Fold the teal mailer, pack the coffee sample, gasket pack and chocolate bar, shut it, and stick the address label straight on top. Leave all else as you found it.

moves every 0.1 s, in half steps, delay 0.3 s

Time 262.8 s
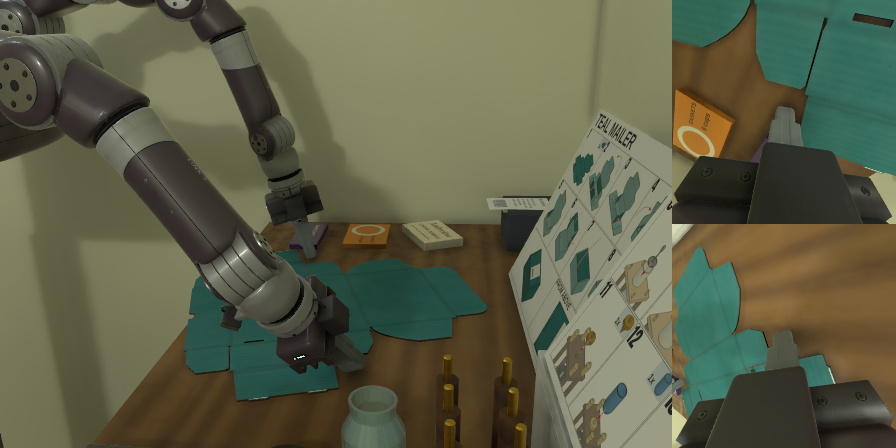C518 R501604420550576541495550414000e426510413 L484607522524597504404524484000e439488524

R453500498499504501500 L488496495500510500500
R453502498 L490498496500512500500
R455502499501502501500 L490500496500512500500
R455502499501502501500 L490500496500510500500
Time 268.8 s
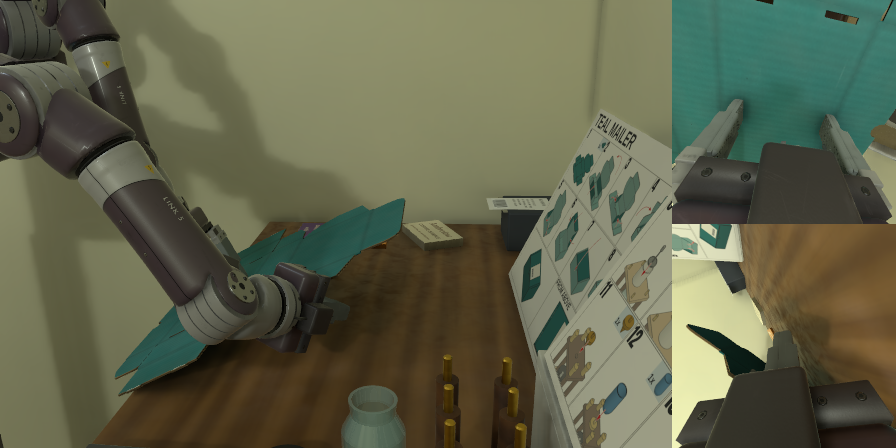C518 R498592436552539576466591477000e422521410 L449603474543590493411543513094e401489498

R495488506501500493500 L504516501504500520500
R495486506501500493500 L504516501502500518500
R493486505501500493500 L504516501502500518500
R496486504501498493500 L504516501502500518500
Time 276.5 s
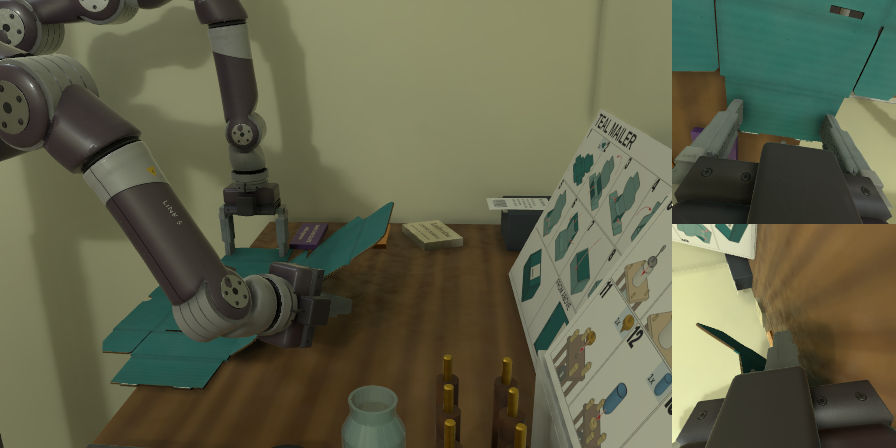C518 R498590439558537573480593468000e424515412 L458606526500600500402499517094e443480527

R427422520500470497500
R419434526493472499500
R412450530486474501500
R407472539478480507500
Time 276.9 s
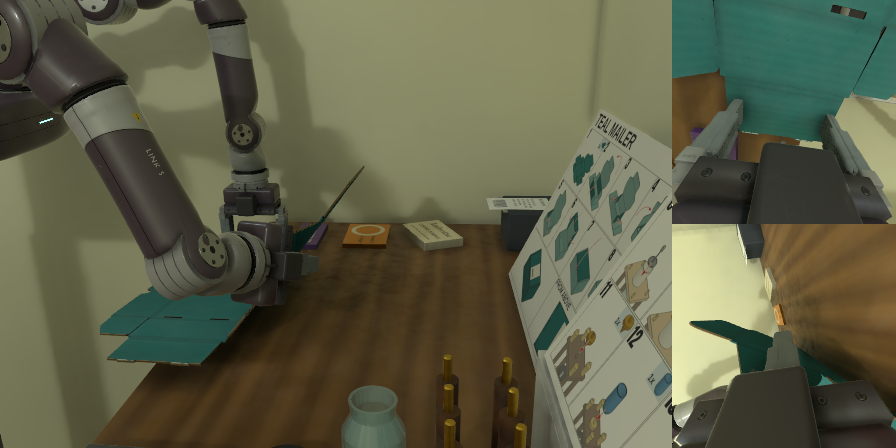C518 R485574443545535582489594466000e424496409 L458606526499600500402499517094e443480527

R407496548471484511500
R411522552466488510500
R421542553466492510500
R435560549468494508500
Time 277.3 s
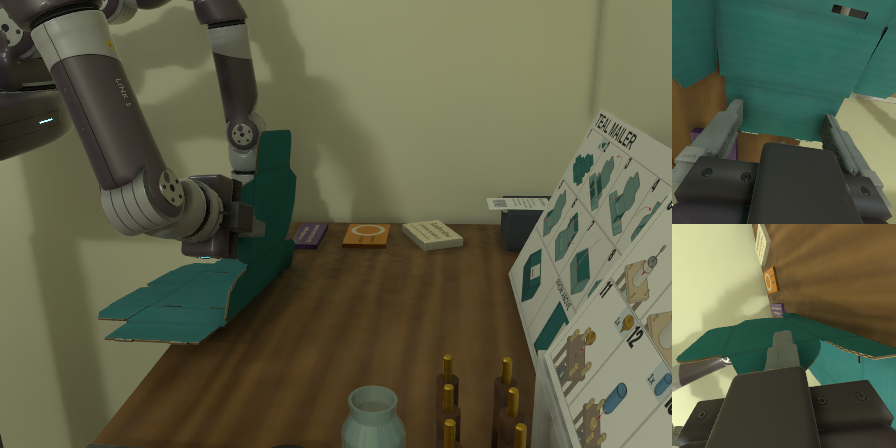C518 R466568450532549581491587451000e421476413 L458606526499600500402499518094e443481527

R451570542469496507500
R466566531475498507500
R481554521482500505500
R491532510489500503500
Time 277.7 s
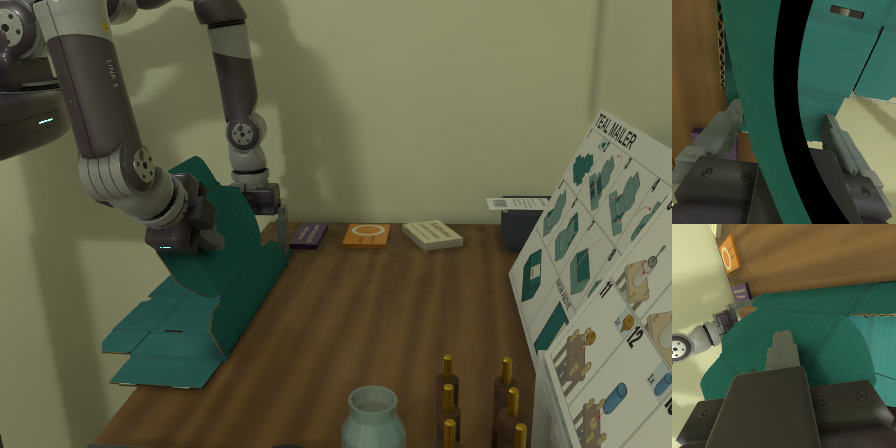C518 R452580460526569568488572431000e421473425 L458606526499600500402499518094e443481527

R499504501497500500500
R514462488511500497500
R526428475524500495500
R540420463530500495500
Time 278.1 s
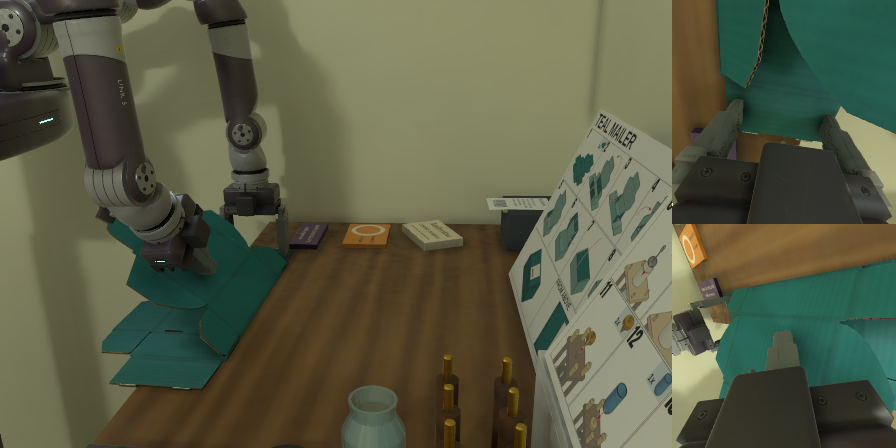C518 R450587463525575562487566426000e422476429 L458606526499600500402499518094e443481527

R552428458532502494500
R566446455534504493500
R576464456535506492500
R580484460529508492500
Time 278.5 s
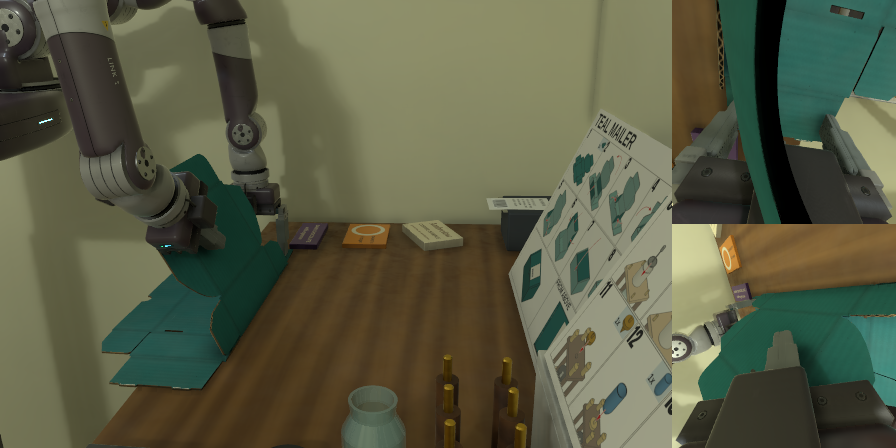C518 R458572456528560575489579440000e420472419 L458606526499600500402499518094e443481527

R579502464525512493500
R575516472521514495500
R564520478515516495500
R539514487508512497500
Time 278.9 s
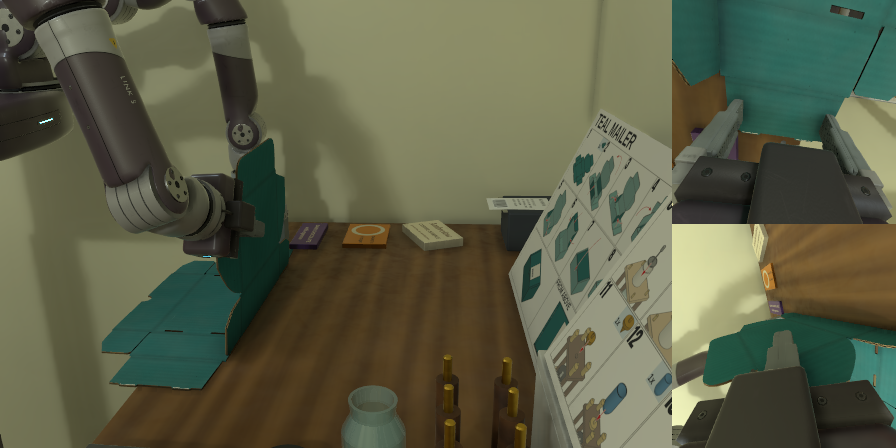C518 R475568446535541584491591459000e423485411 L458606526499600500402499518094e443480527

hold
hold
hold
hold
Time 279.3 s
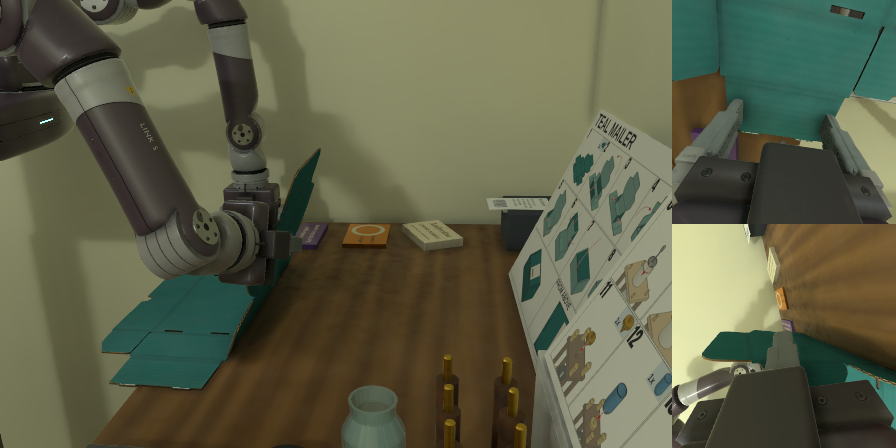C518 R484572443542534584490594467000e424495409 L458606526499600500402499518094e443480527

hold
R501498501
R503500503
hold
hold
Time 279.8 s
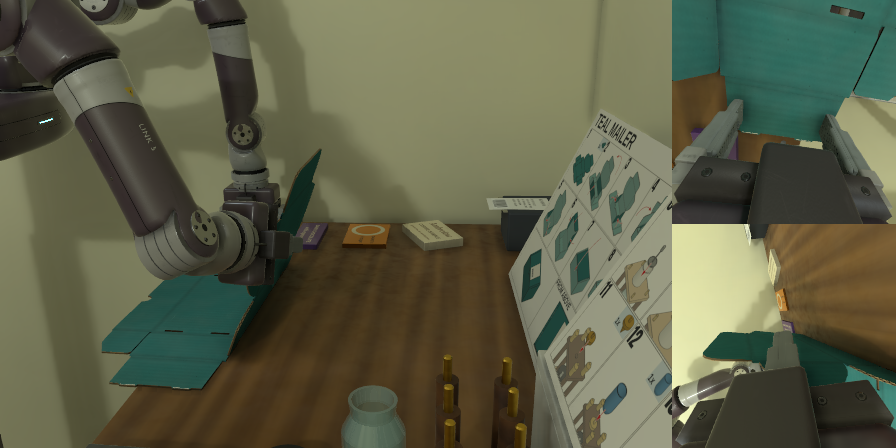C518 R484572443542534584490594467000e424495409 L458606526499600500402499518094e443480527

hold
R496498475 L497492500500484497494
R494498451 L499472499500468497484
R490498440 L498468496499458499500
R488498440 L497476494499452499491
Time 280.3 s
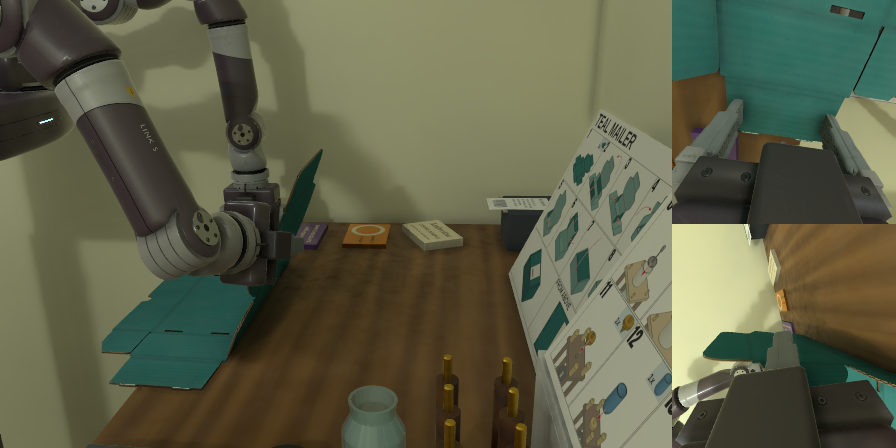C518 R484572443542534584490594467000e423495408 L458606526499600500401499516093e443480527

R488498440499500501500 L497486494500448500500
R484500444496500502500 L497492494500448500490
R470504456492500500500 L498494496500450500500
R455508472484500499500 L498494496500448500490
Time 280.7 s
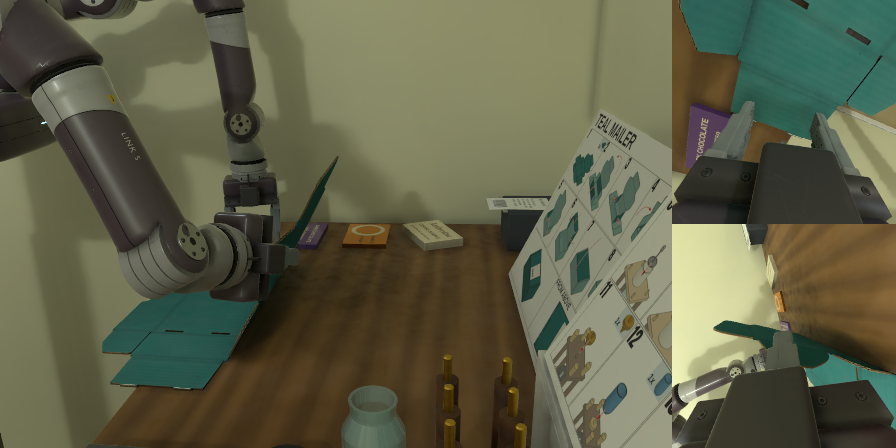C518 R482572429542534584490594467000e420498400 L458601525500600500401501483069e442475526

R444510489479498502500 L498492496499446499500
R439508501476498502500 L497494494499444499487
R437510507476498502500 L497494494499438501500
R437512510476498502500 L498494493499432501486
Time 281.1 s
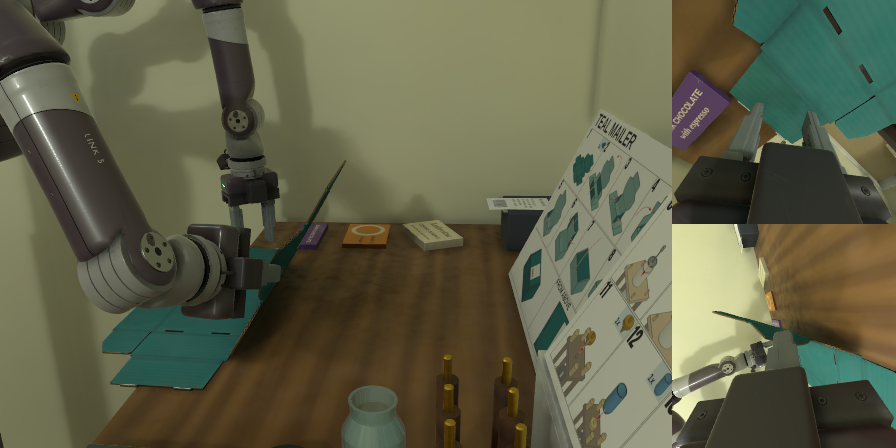C518 R475573421542541581489591459000e416491396 L458600524500600501416501446049e441474525

R438512511476498502500 L498494493499428499500
R438512511475498504500 L498492493499426499487
R441514519476496505500 L498492493499426499500
R449516529478494507500 L497494492498430496492
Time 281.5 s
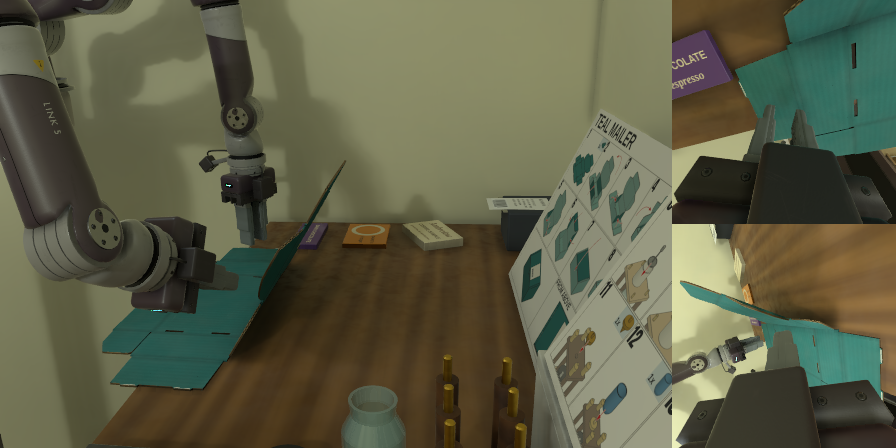C518 R462576422541555572488582444000e413480397 L458598522500600500451500413022e441473524

R463520540479492508500 L495494487495442487500
R479522552482492511500 L495496479492456476500
R492524556486492512500 L496500475490480464500
R501522555489492512500 L493500472491500454500
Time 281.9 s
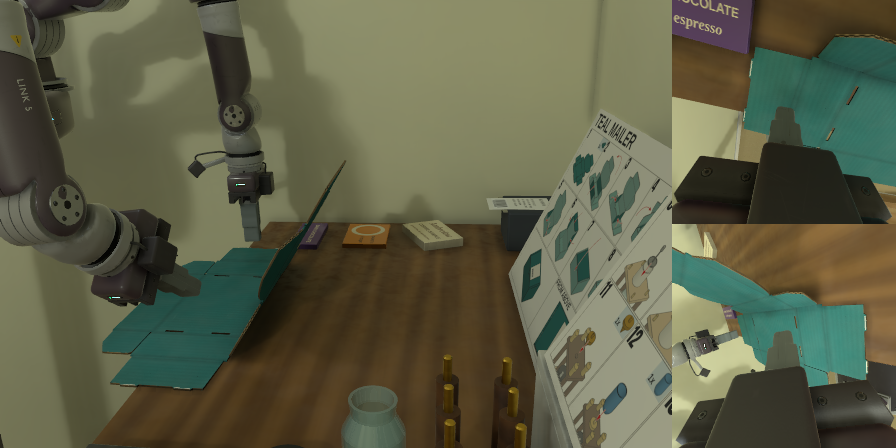C518 R451579426537568563487571431000e412473402 L457597520503600500503500400000e440471522

R504522555491494510500 L483498474487510452500
R505520556492494509500 L468494479480516460500
R505520556492494509500 L437492491469522480500
R506522555491494510500e510506531 L408494502462528497500e520536605
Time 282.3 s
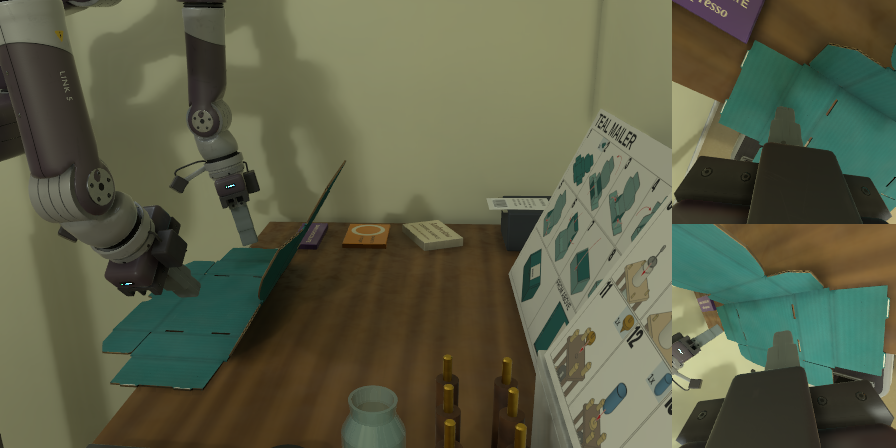C518 R450585438527577558486562423000e418473413 L456597515531595495514490401000e439473518

R505522556492492512500e507510531 L394496503458530507500e515544634
R507520558492492512500 L392500496458528510500
R506524555491494510500e528514553 L399516477465524508500e493534578
R505528548493494507500e518508530 L409532457472518510500e500588544
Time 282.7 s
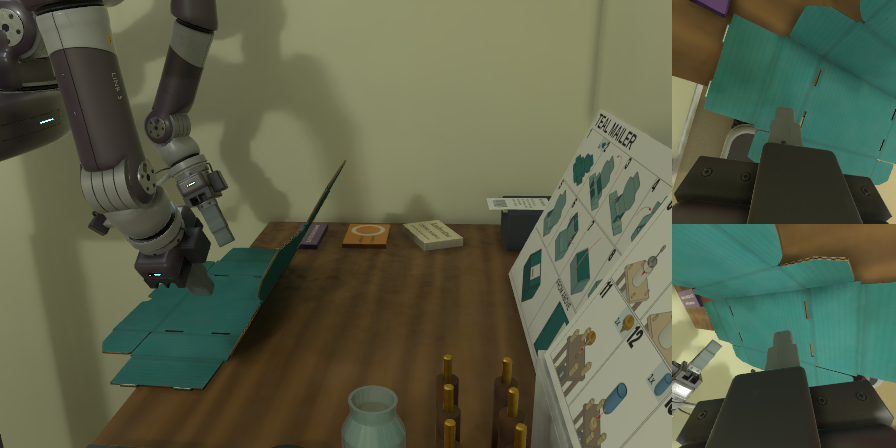C518 R452590450518582554485557419000e422476425 L441595513538587468496467406000e442481536

R501540528496496504500e517538529 L420546442481514509500
R502548513 L435550440488510508500
R499532504 L460534461495504506500
R497508500500500500500
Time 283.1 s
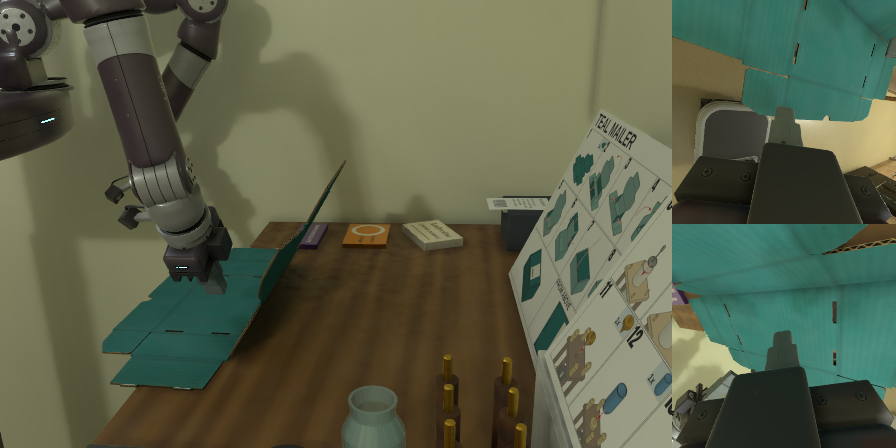C518 R453596461510586550485551415000e427482434 L421600507525579444487445418000e443498546

hold
R497498500
hold
hold
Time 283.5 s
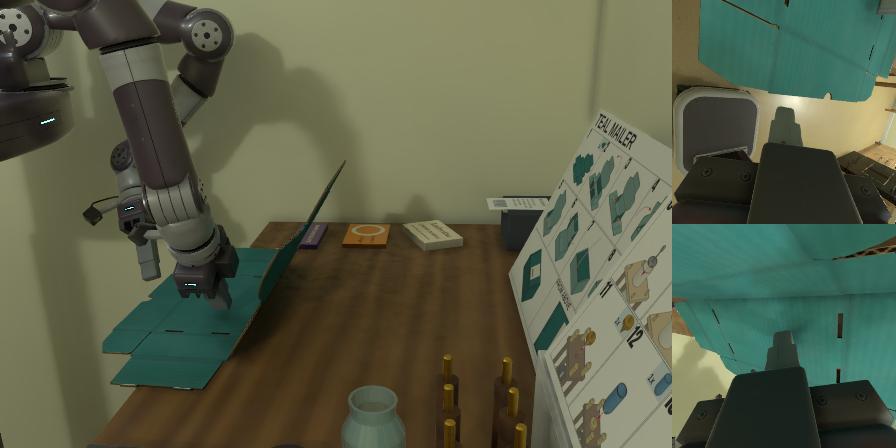C518 R454602462508587549485550415000e428485435 L415606501521577440487442420000e443505540

R498498496 L500500497
L500500497
R497498497
hold
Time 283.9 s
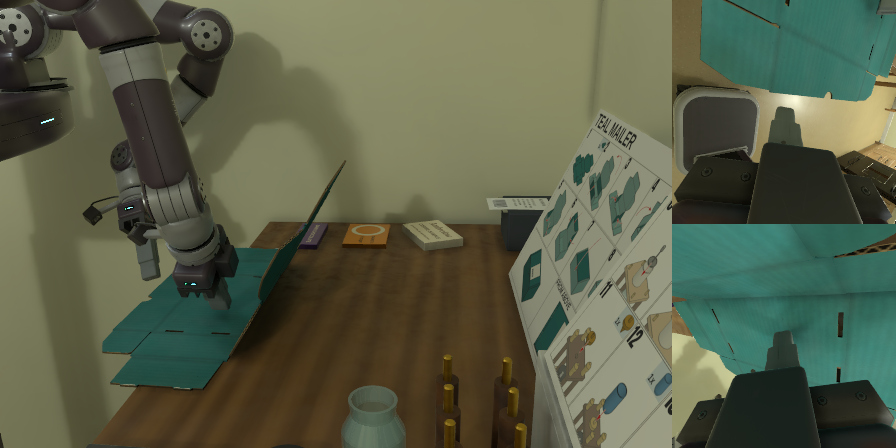C518 R454602462508587549485550415000e428486435 L415606501521577440486442420000e443505540

hold
hold
R497506500 L505516491498494490500
R494514500 L512534484496488483500
R496516499 L515542481496486480500
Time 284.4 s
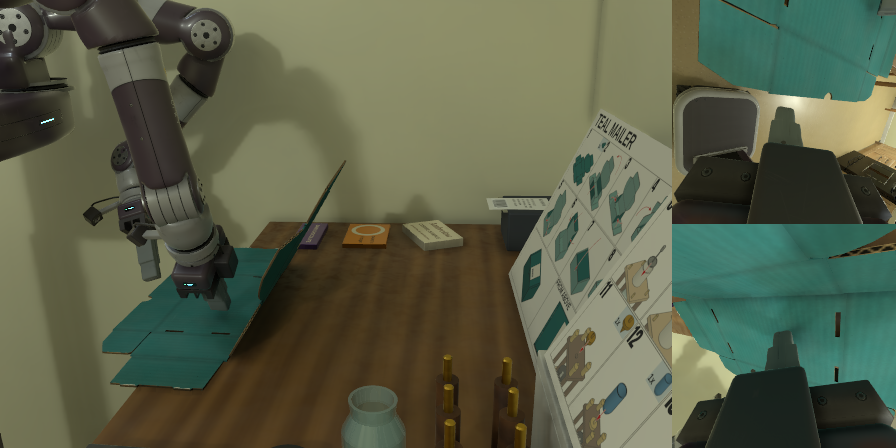C518 R454602462508587549485550415000e428485435 L415606501521577440486442420000e443505540

R497512500 L511538483496486480500
L505522491498490487500
R497502500
hold
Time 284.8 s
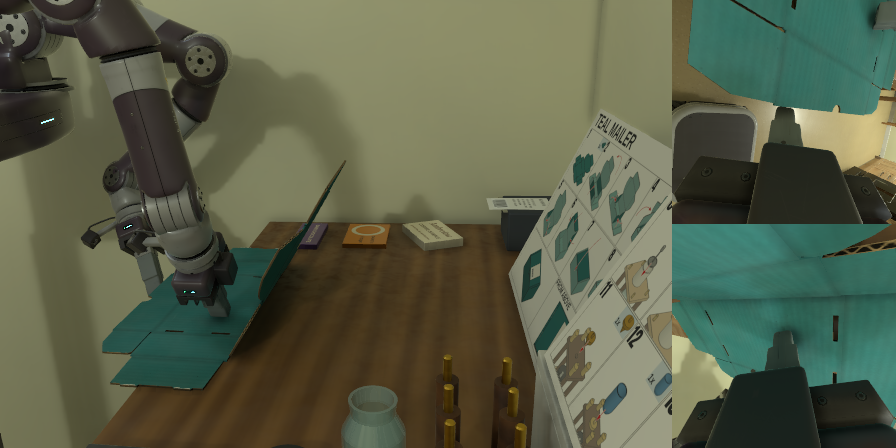C518 R453605462508587549485550415000e428488435 L418614497536572441486441420000e441519532

L499500499
hold
hold
hold
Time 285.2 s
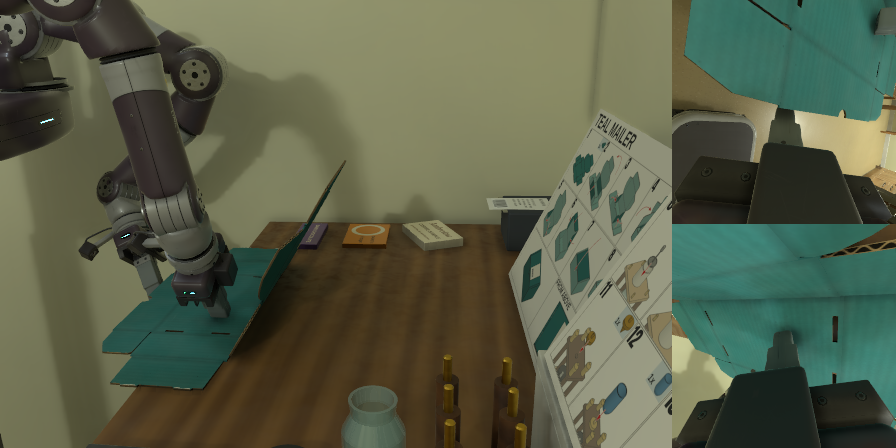C518 R453605462509587549485550415000e428488435 L418615497538571441486442420000e440521530

hold
L499498501
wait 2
L497498500
hold
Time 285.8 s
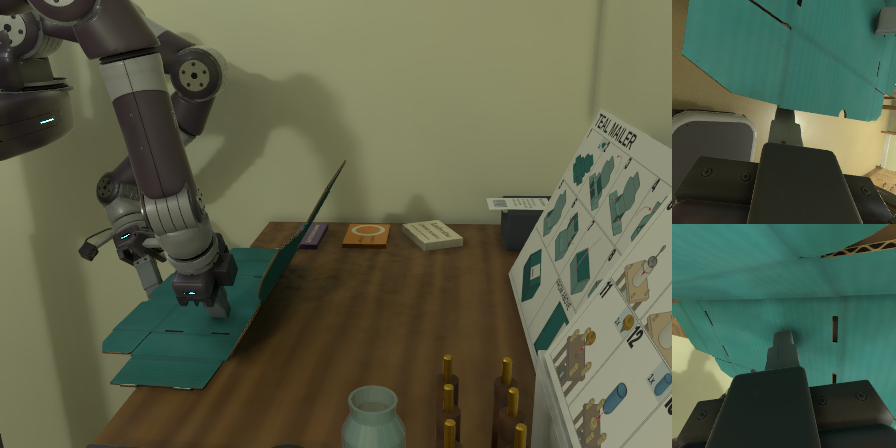C518 R453605462509587549485550415000e428488435 L418615497539571441486442420000e440521530

hold
R497512500 L513506498
R497520500 L524508495
R497520500 L515484495
L504456496
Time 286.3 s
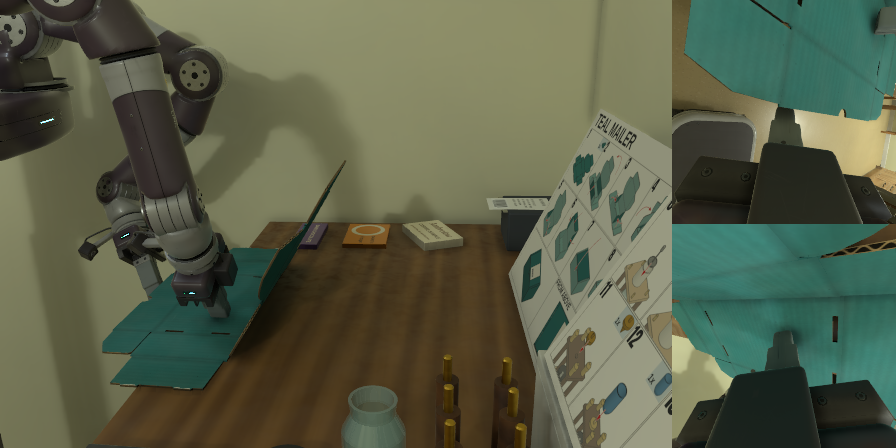C518 R453605462509586550485550415000e428489435 L419616497539571441486442420000e440521530

L504444493
L508442488
L516444485
L526448483
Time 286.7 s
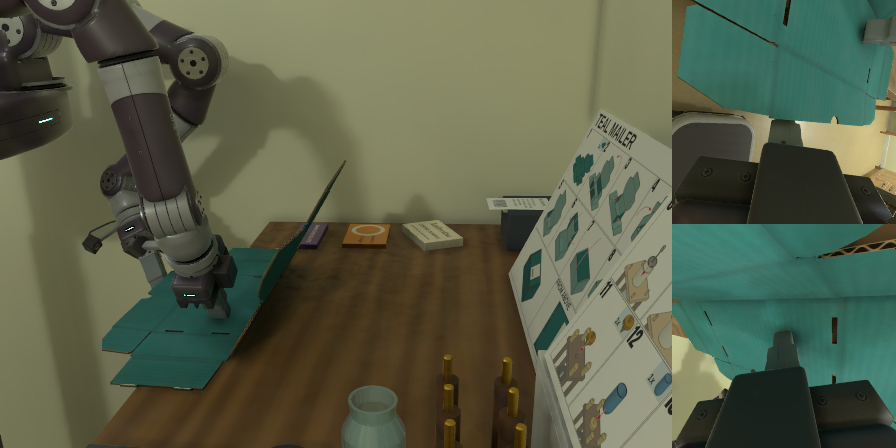C518 R453605462509586550485551415000e428489434 L421609496538572442487442420000e442513528

L536454482499502501500
L543462480500504503500
L550470478500506503500
L556480481499504504500
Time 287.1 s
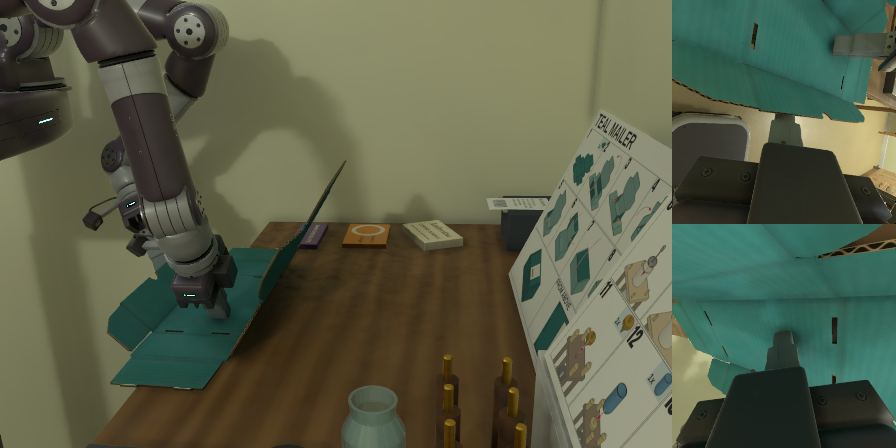C518 R453605462509586550485551415000e428489434 L426598494538572442487442420000e443500523

R497518500 L557492485499504504500
L555502491500504503500
L546508494501502501500
L535510494501502501500
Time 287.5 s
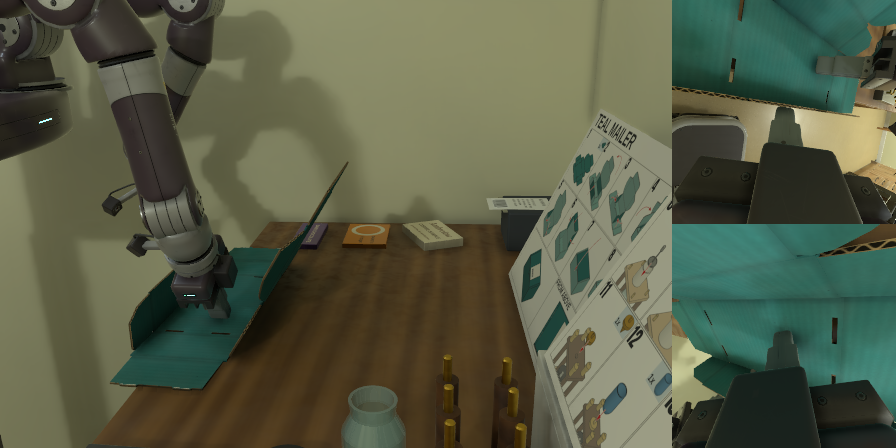C518 R453605462509586550485551415000e428489434 L436594490533573441486441420000e443488521

hold
L506498500
L478490504498496496500
L451486509498494493500
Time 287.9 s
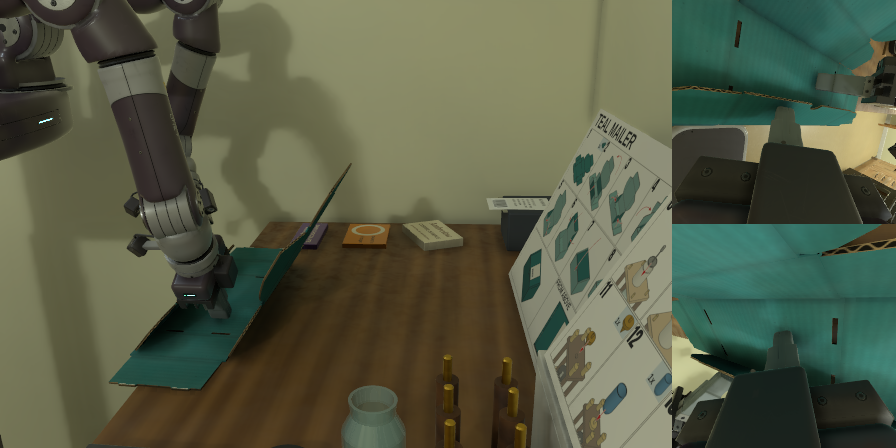C518 R453605462509586550485551415000e428489434 L442596489530575441486442420000e443487521

L435500514498496493500
L436514517498496493500
L446524529500496494500
L459524544498496496500
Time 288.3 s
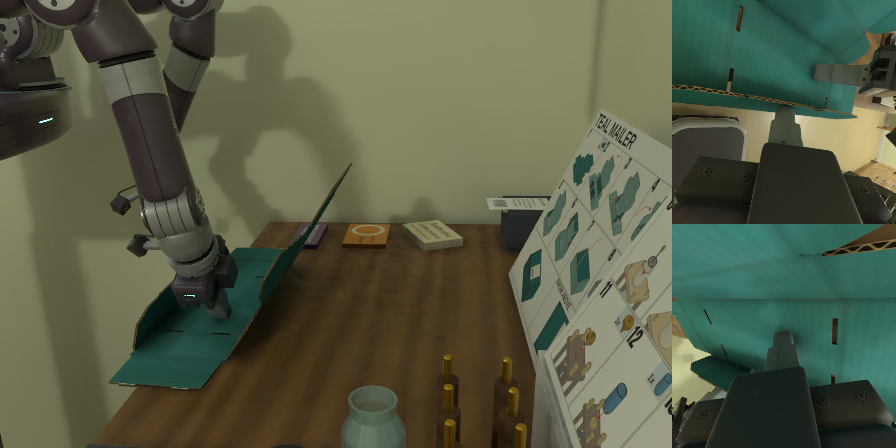C518 R453605462509586550485551415000e428489434 L433595491534573441486441420000e443490522

L475518559499500499500
L491510568499504504500
L503508565496510516500
L512510558494516521500
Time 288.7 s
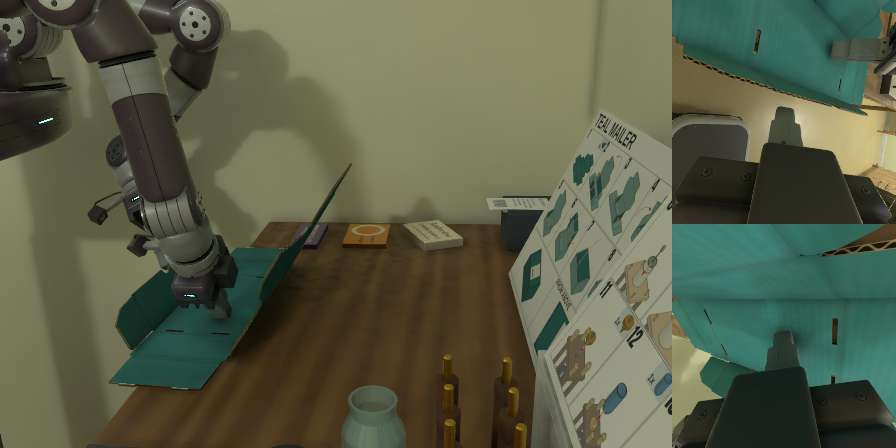C518 R453605462509586550485551415000e428489434 L424599500538571441486441420000e443502538

L515512555493520526500
L515512549495520526500
L508508532499512518500
L505502513
